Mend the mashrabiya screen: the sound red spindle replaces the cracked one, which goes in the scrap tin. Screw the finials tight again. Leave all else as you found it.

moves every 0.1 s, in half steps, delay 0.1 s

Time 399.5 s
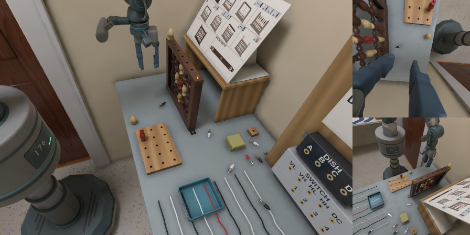C548 R473613425500600500401500488040e407495382

R536418561502514499500
R536418561502512499500
R541428567500512500500
R545444577500512500500
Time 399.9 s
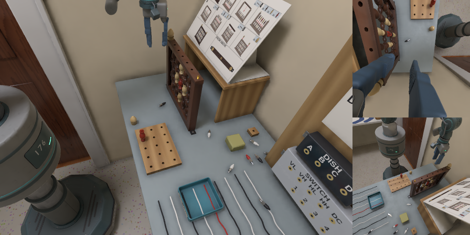C548 R481596438500600500400500497040e410500387

R548466584502510499500
R546484580502508499500
R537496563
R523500540
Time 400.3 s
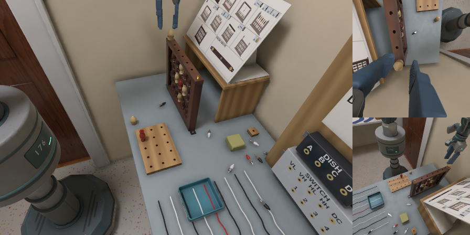C548 R491589455499600499400499504040e418514398

R511500517501500497500
R502498504
hold
hold
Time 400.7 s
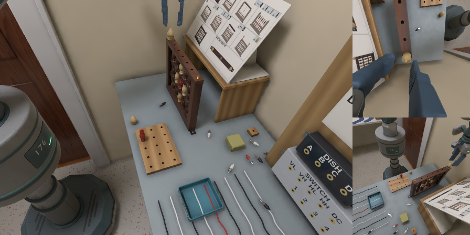C548 R493590459500600499400500505040e419517399

hold
hold
hold
R497512497
R494530496
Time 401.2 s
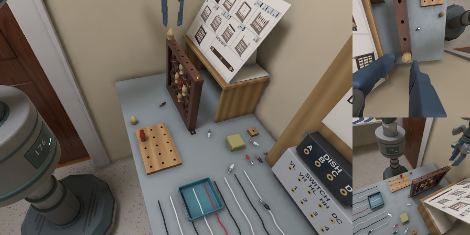C548 R493591459500600500400500505040e419517399

R496548495
R498554496
R501546497
R503530497502500499460
